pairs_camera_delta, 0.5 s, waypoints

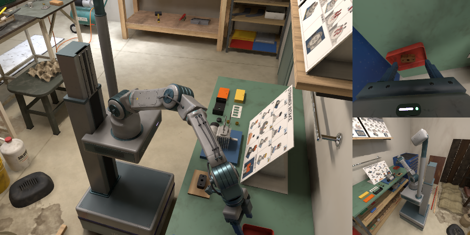R 231 360 966, 38 82 43, 47 -57 67, 74. Base. Camera 987, 0 -77 -63

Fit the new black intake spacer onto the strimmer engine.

position x=-109 y=-118 z=+131 rotation rx=-0.5 ry=-6.7 rz=-5.1 | base forward=+0 left=+0 turn_left=+0.0
